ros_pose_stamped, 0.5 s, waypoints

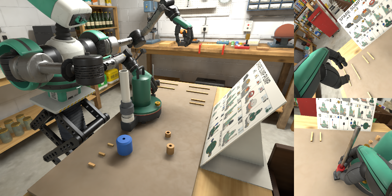R 433 179 908, 23 33 -91, 86 -52 3, 14, tips 16 32 125, 24 62 125, 6 60 125, -10 43 56, -22 42 51. L 542 342 1123, 0 0 -100, -99 10 0, 23, tips 15 -28 124, 23 -66 125, 6 -66 125, -10 -40 66, -22 -40 59. Base. Camera 757 -577 1254, -38 81 -43, 91 42 -3
right_pose: {position: {x: 0.4331, y: 0.1788, z: 0.9081}, orientation: {x: -0.851, y: -0.483, z: -0.187, w: 0.088}}
right_gripper: {position: 0.0143}
right_thumb: {thumb_x: 0.0156, thumb_y: 0.0321, thumb_z: 0.1246}
right_index: {index_x: 0.0237, index_y: 0.0623, index_z: 0.1249}
right_middle: {middle_x: 0.0061, middle_y: 0.0604, middle_z: 0.1252}
right_ring: {ring_x: -0.0100, ring_y: 0.0428, ring_z: 0.0557}
right_little: {little_x: -0.0219, little_y: 0.0418, little_z: 0.0512}
left_pose: {position: {x: 0.5425, y: 0.3423, z: 1.1231}, orientation: {x: 0.670, y: -0.743, z: -0.002, w: 0.001}}
left_gripper: {position: 0.0226}
left_thumb: {thumb_x: 0.0146, thumb_y: -0.0281, thumb_z: 0.1243}
left_index: {index_x: 0.0234, index_y: -0.0657, index_z: 0.1253}
left_middle: {middle_x: 0.0061, middle_y: -0.0657, middle_z: 0.1249}
left_ring: {ring_x: -0.0098, ring_y: -0.0402, ring_z: 0.0657}
left_little: {little_x: -0.0218, little_y: -0.0396, little_z: 0.0590}
base: {forward: 0.0000, left: 0.0000, turn_left: 0.000}

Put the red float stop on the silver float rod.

right_pose: {position: {x: 0.4334, y: 0.1790, z: 0.8967}, orientation: {x: -0.851, y: -0.483, z: -0.188, w: 0.087}}
right_gripper: {position: 0.0168}
right_thumb: {thumb_x: 0.0156, thumb_y: 0.0311, thumb_z: 0.1246}
right_index: {index_x: 0.0237, index_y: 0.0633, index_z: 0.1250}
right_middle: {middle_x: 0.0062, middle_y: 0.0625, middle_z: 0.1252}
right_ring: {ring_x: -0.0103, ring_y: 0.0426, ring_z: 0.0557}
right_little: {little_x: -0.0215, little_y: 0.0418, little_z: 0.0512}
left_pose: {position: {x: 0.5422, y: 0.3421, z: 1.1237}, orientation: {x: 0.670, y: -0.743, z: -0.002, w: 0.001}}
left_gripper: {position: 0.0225}
left_thumb: {thumb_x: 0.0146, thumb_y: -0.0282, thumb_z: 0.1243}
left_index: {index_x: 0.0235, index_y: -0.0653, index_z: 0.1252}
left_middle: {middle_x: 0.0060, middle_y: -0.0658, middle_z: 0.1249}
left_ring: {ring_x: -0.0098, ring_y: -0.0402, ring_z: 0.0652}
left_little: {little_x: -0.0216, little_y: -0.0396, little_z: 0.0591}
base: {forward: -0.0001, left: 0.0000, turn_left: 0.001}
